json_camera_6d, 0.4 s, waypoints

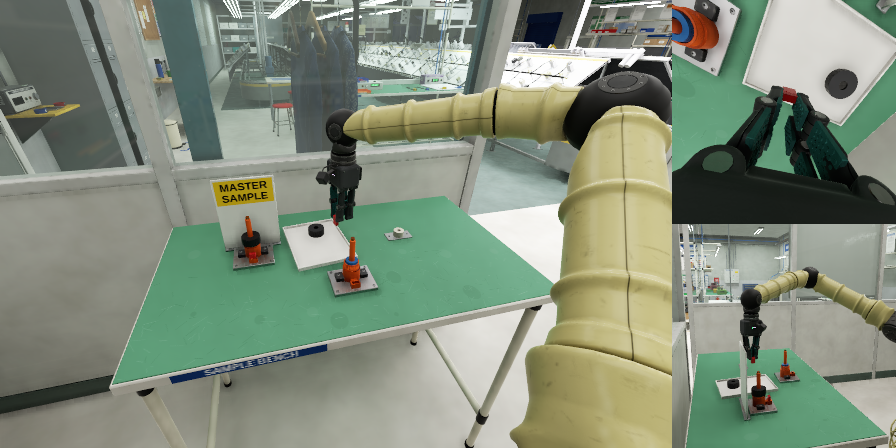R 16 -32 851, -1 85 53, -47 -47 74, 15. Camera 531, 0 -86 -52
{"arm": {"position": [0.016, -0.032, 0.851], "rotation": [-0.882, 0.243, -0.403, -0.470, -0.475, 0.744], "gripper": 0.015}}

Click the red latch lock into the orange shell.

{"arm": {"position": [0.029, -0.028, 0.762], "rotation": [-0.990, -0.075, 0.119, 0.140, -0.515, 0.845], "gripper": 0.007}}
